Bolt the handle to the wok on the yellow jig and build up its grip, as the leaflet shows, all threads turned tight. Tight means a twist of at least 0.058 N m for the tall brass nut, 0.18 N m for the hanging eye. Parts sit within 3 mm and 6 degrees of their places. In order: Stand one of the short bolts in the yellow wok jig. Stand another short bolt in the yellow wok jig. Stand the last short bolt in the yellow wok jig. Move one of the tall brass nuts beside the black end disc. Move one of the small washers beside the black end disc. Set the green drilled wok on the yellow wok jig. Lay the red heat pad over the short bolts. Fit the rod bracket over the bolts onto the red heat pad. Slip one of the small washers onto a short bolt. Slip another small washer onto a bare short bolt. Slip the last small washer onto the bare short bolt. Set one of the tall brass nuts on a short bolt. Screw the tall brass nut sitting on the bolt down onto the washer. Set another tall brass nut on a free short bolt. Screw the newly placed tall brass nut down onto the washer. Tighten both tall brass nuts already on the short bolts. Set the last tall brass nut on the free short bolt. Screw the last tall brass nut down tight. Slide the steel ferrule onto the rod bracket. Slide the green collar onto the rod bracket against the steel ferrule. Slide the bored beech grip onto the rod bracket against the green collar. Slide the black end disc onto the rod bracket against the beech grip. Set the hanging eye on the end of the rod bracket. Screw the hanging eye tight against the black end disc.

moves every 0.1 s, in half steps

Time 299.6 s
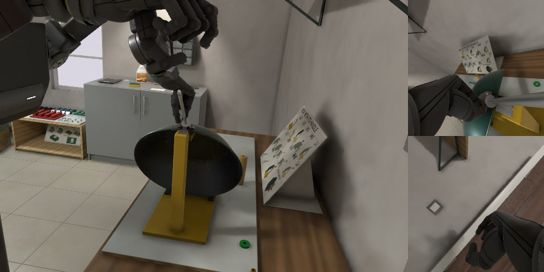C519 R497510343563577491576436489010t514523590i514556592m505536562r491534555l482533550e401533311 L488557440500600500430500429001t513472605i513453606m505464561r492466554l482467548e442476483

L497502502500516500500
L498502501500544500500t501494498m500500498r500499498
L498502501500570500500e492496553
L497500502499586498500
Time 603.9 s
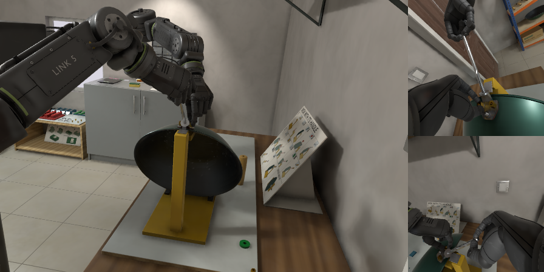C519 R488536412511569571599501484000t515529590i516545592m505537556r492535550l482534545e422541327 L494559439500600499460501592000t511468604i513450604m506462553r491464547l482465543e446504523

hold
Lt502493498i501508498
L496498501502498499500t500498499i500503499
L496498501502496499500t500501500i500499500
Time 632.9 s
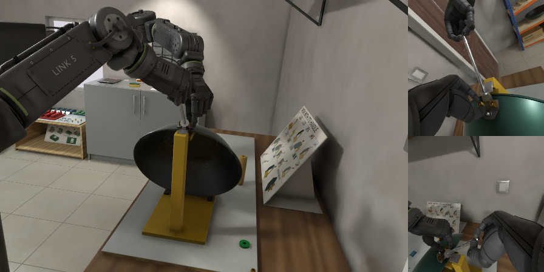C519 R488536412511569571599501484000t515530590i516546592m505537556r492535550l482534545e422541327 L494559439499600500459500591005t514472604i513447606m506462553r492464547l481465543e446504523

L497500499495462511500
L500500500493460512500
L498500501492458510500i500499500m500500502r500500501l500500501
L499500503492458510500t499501500i500500499m500499503r500501504l501502502
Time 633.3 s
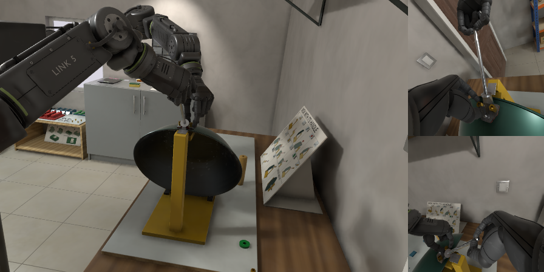C519 R488536412511569571599501484000t515530590i516546592m505537556r492535550l482534545e422541327 L494559439494600496442500581005t514472604i513447606m506462553r492464547l481465543e445501523

L499498503491458508500m500500504r500501503l501502504
L498498501491458508500m500503505r500501505l500501503e494478494
L498498504488458508500t499501500i500501500m499502504r500501504l500500502
L497498502488458508500m499501504r500501504l500500501
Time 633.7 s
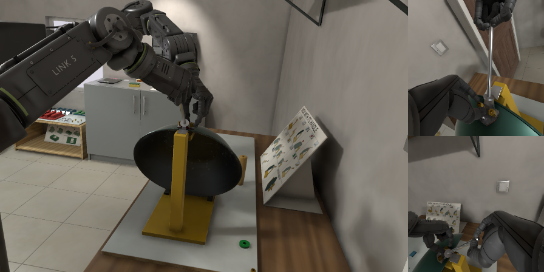C519 R488536412511569571599501484000t515530590i516546592m505537556r492535550l482534545e422541327 L495559439491599489423500564005t514473604i513447605m506464558r492466552l482467546e443497523

L498498504488460508500r500500502l500500501e499504503
L497500502488460508500l500500501
L497500502487458506500m500499502r500500501l500500501
L497500502489458505500l501500501
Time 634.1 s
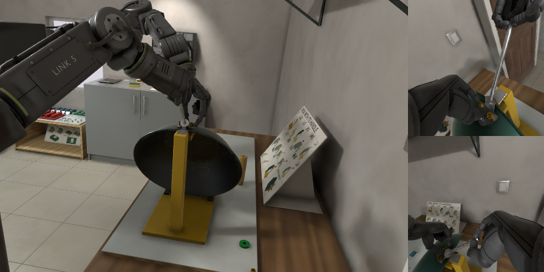C519 R488536412511569571599501484000t515530590i516546592m505537556r492535550l482534545e422541327 L495559440490597480410500544005t513474604i513448605m505464561r492466555l482467548e443497524

L497500502488458503500l501500501
L497500502488458503500l500500501
L497500502487458502500l500500502
L495500503487458502500
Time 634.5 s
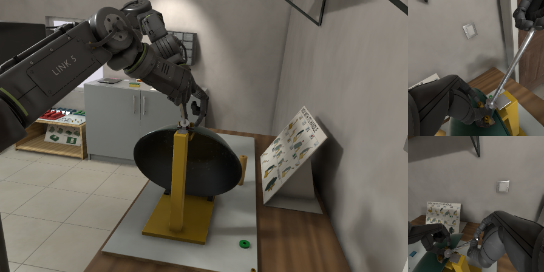C519 R488536412511569571599501484000t515530590i516546592m505537556r492535550l482534545e422541327 L494559440495595470402500518006t513474604i513448605m505463563r492466555l482467549e443497524

L495500503487458502500
L494498502486458500500e506502494
L496498501486458500500
L496500501487462499500
